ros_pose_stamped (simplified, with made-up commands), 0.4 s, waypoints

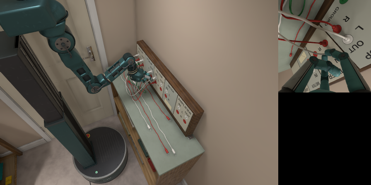R 522 -3 1027, 77 -9 -64, 64 15 75, 15, tips 0 29 105, 8 4 152, -8 5 152. Base. Camera 151 -727 1864, 23 59 -77, 92 -39 -2
pose: {position: {x: 0.5216, y: -0.0032, z: 1.0267}, orientation: {x: 0.604, y: 0.673, z: 0.245, w: 0.349}}
gripper: {position: 0.0153}
thumb: {thumb_x: 0.0000, thumb_y: 0.0294, thumb_z: 0.1051}
index: {index_x: 0.0078, index_y: 0.0045, index_z: 0.1520}
middle: {middle_x: -0.0082, middle_y: 0.0047, middle_z: 0.1521}
base: {forward: 0.0000, left: 0.0000, turn_left: 0.000}

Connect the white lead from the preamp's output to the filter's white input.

pose: {position: {x: 0.5376, y: -0.0031, z: 1.0296}, orientation: {x: 0.603, y: 0.673, z: 0.246, w: 0.350}}
gripper: {position: 0.0003}
thumb: {thumb_x: 0.0000, thumb_y: 0.0293, thumb_z: 0.1043}
index: {index_x: -0.0023, index_y: -0.0015, index_z: 0.1458}
middle: {middle_x: 0.0028, middle_y: -0.0013, middle_z: 0.1459}
base: {forward: -0.0003, left: 0.0000, turn_left: 0.000}
